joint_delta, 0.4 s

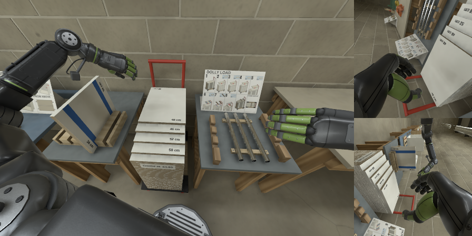R joints 95 82 -78 127 139 -46 -96, 384 -164 385, 64 45 -63, -45 88 17, 57, tips 15 11 124, 21 83 125, 3 82 126, -12 82 122, -28 84 110. L joints 88 80 -68 86 116 -67 -86, 517 440 363, 60 11 -80, -20 98 -1, 39, tips 15 -20 124, 21 -74 125, 4 -75 125, -12 -75 122, -28 -77 109. Torso joints 363. Base. Head 21 46. Camera 97 29 633, 65 25 -72, 35 -94 0

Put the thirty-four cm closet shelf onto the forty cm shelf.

R499500500499501499498501t500500500m500500500r500500500l500499500 L500499500500499500501499t500500500i500500500m500499500r500500500l500500500 B430598497
